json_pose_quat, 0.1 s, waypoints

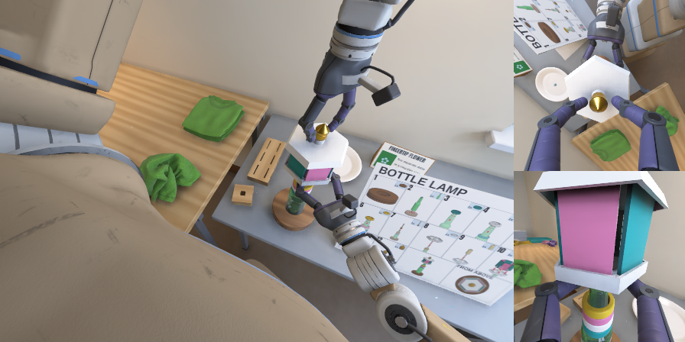R 377 129 254, 48 88 2, 88 -48 0, 29, tips 0 -23 146, 0 23 147. L 381 135 388, 0 0 -100, -95 31 0, 35, tips 0 26 146, 0 -25 147. Base. Head 40 55. Camera 76 46 667, 44 37 -82, 64 -77 0
{"right": {"position": [0.377, 0.129, 0.254], "rotation": [0.364, -0.602, -0.356, -0.615], "gripper": 0.029, "thumb": [0.000, -0.023, 0.146], "index": [0.000, 0.023, 0.147]}, "left": {"position": [0.381, 0.135, 0.388], "rotation": [0.000, -0.586, 0.810, 0.000], "gripper": 0.035, "thumb": [0.000, 0.026, 0.146], "index": [0.000, -0.025, 0.147]}, "base": [0.000, 0.000, 0.000], "head": [0.698, 0.962]}

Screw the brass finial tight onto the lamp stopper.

{"right": {"position": [0.377, 0.130, 0.254], "rotation": [0.362, -0.603, -0.358, -0.615], "gripper": 0.015, "thumb": [0.000, -0.017, 0.144], "index": [0.000, 0.015, 0.145]}, "left": {"position": [0.380, 0.135, 0.387], "rotation": [0.000, -0.627, 0.779, 0.000], "thumb": [0.000, 0.027, 0.146]}, "base": [0.000, 0.000, -0.001], "head": [0.687, 0.959]}
